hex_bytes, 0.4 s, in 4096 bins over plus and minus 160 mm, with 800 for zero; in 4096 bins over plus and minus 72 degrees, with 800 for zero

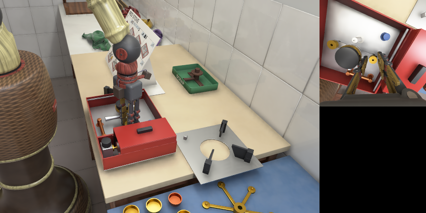R -81 582 703, 0 100 0, 71 0 -70, 35. Base. Camera 632, 3 58 81, 100 -5 0

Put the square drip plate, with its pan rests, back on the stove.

80380673F800800800BC8800800800
